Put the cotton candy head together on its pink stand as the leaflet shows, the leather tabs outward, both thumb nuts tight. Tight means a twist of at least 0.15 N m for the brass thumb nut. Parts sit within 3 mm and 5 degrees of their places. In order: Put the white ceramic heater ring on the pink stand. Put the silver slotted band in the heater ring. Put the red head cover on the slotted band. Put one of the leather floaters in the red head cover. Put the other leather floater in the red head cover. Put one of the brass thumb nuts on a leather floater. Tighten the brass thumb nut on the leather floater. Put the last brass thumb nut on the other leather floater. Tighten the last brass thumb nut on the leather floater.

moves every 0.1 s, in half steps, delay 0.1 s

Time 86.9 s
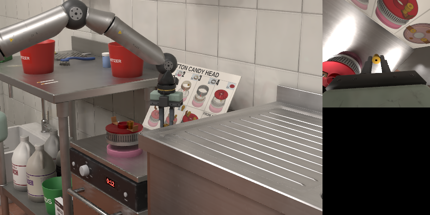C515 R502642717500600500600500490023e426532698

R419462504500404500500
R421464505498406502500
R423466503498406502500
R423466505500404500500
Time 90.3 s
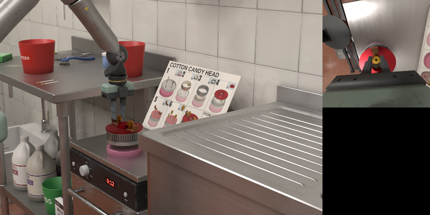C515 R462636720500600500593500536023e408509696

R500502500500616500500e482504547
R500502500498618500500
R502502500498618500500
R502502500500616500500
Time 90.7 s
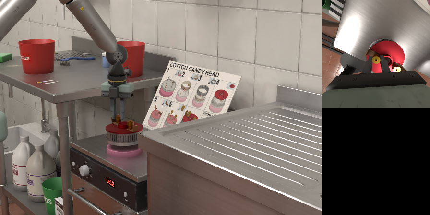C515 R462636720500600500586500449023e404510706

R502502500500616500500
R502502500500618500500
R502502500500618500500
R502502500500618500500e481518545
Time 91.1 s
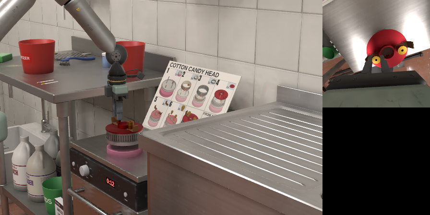C515 R462636720500600500514500401022e400512715

R502502500500618500500
R502500500500618500500
R502500498500616500500
R502500498500616500500
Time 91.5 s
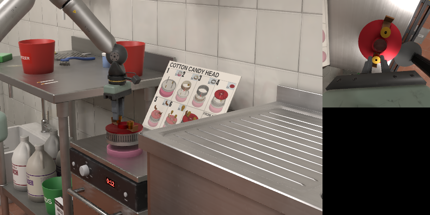C515 R462636720500600500431500427022e396516724

R502500498500618500500e483530543
R502500498500618500500
R502500498500618500500
R502500498498618500500
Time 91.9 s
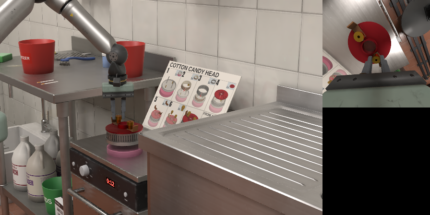C515 R462637720500600501400500509022e392522732

R502500498498610500500
R502500498500568500500
hold
hold
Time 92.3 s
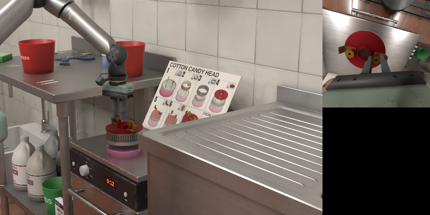C515 R462637720500600501418500558022e391526737

hold
R500500498498500500510
hold
hold
hold
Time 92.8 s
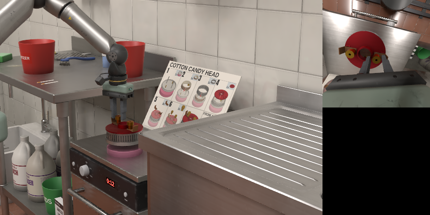C515 R462636720500600500419500558032e390526737

R500502500500472500500e503498497
R500502500500424500500
R500500500500392500500
R500498500502384500500
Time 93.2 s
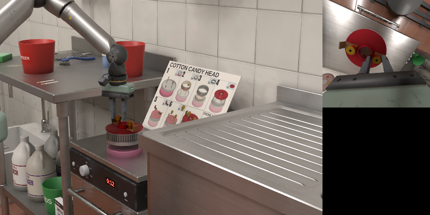C515 R462637720500600500403500524032e392522733

R500500500500382500500e516474464
R500500500500382500500
R500500500500384500500
R500498498500384500500
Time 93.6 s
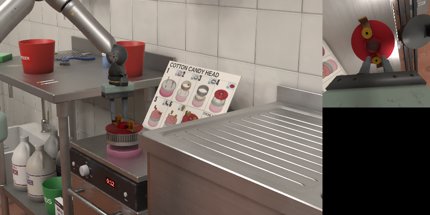C515 R462637720500600500421500439032e396517724

R498500500500382500500e516482464
R500500500500382500500
R500500500500384500500
R500500500500382500500
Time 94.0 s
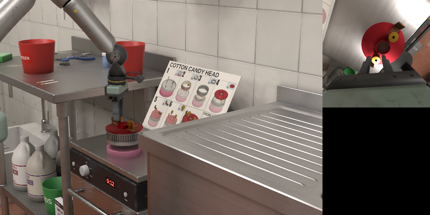C515 R462637720500600500499500400032e400513716

R500500500500382500500
R500500500500384500500
R500500500500384500500
R500498500500384500500e517494465
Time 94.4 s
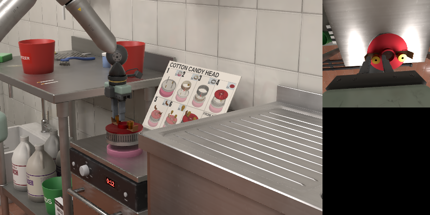C515 R462637720500600500578500437032e404510706

R500500500500384500500
R500500500500382500500
R502500500500382500500
R500500500500384500500
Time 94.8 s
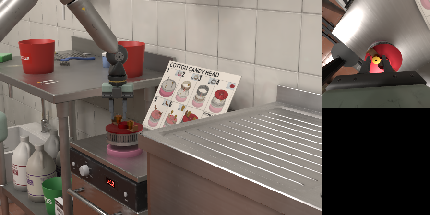C515 R462637719500600500598500522032e408509698

R500500500500384500500
R500500500502382500500e516500464
R500500500502384500500
R498500500500384500500
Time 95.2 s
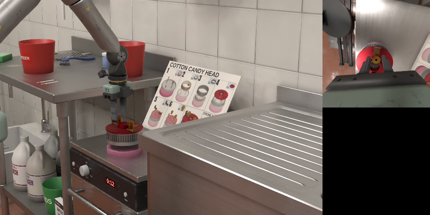C515 R462637720500600500543500590032e412509689

R500500498500410500500
R500500500500458500500
R500500500500490500500
hold
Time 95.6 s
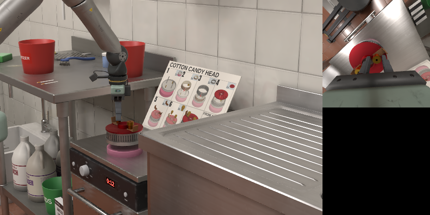C515 R462636720500600500492500600032e414510685

hold
R500500500500502500479
hold
hold
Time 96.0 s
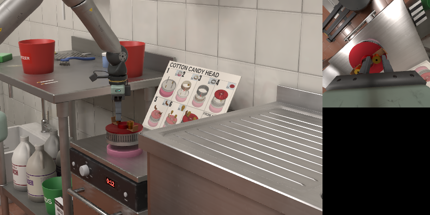C515 R462637720500600500493500600023e414510685

hold
R500500498500526500500
R500502498500574500500
R500502498500608500500
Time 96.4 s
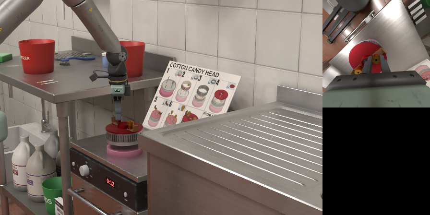C515 R462637720500600500508500600023e413509687

R500502498500618500500
R500502500500618500500
R500502500500618502500e479500546
R500502500500618502500
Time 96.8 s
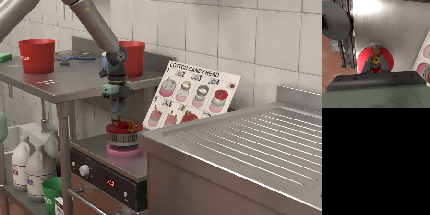C515 R462637720500600501583500556023e409509696

R500502500498618500500
R500502500498618500500
R500502500498616500500
R502502500500616502500
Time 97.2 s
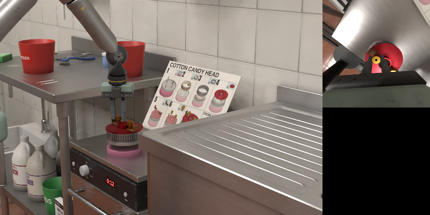C515 R462637720500600500595500470023e405510705

R502502500500618502500
R502502500498618500500
R502502500498618500500e480514548
R502502500500618500500
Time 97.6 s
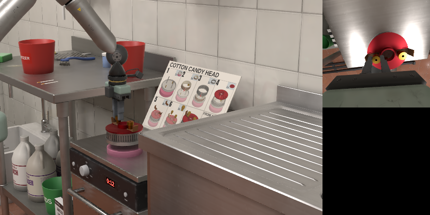C515 R462637720500600500536501407023e401512714

R502502500500616500500
R502502500498616500500
R502502498498618500500e479524546
R502502498498618500500
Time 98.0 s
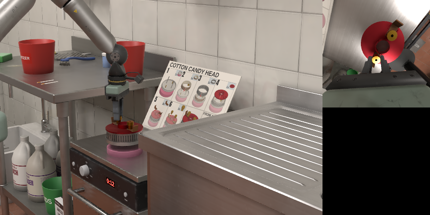C515 R462637720500600501449500414023e397516723

R502502498498618500500
R502502498498618500500
R502502498498618500500e483532543
R502502498498618500500
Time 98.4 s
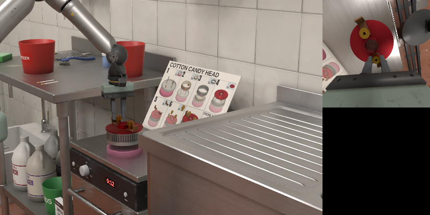C515 R462637720500600501401500486023e393521732

R502502498498616500500
R502502498498590500500
R502502498500544500500
hold
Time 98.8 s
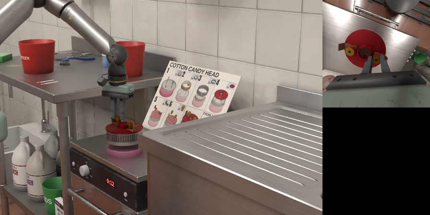C515 R462637720500600500417500557022e391526737

hold
R500502498500498500510
hold
hold
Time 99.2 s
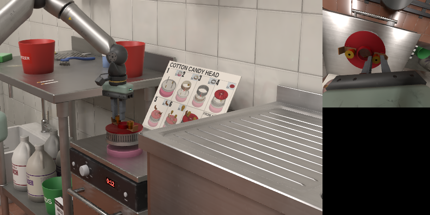C515 R462637720500600501418500558032e391526737

R500500500
R500500500500492500500e499504504
R500500500500450500500
R500500500500406500500
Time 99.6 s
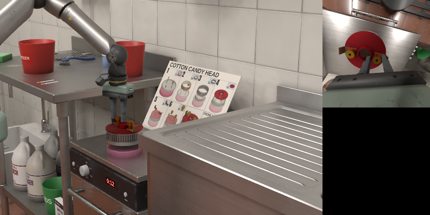C515 R462637720500600500414500551032e391525736

R502500500500386500500
R500500500500382500500
R498500500500382500500
R500498500500384500500e514478464
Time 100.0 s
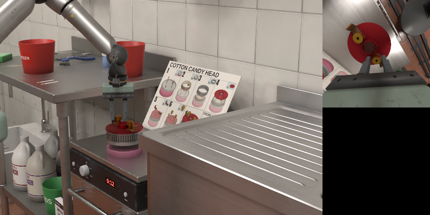C515 R462637719500600500405500468032e395519728

R500500500500384500500
R500500500500382500500
R500500500500382500500
R500500500500382500500
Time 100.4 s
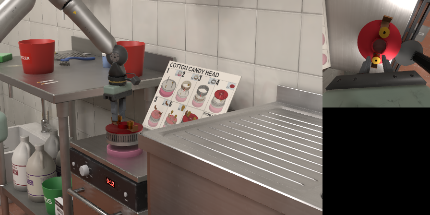C515 R462637719500600500466500406032e399514719

R500498500500382500500e516484464
R500500500500384500500
R500500500500384500500
R500500500500384500500
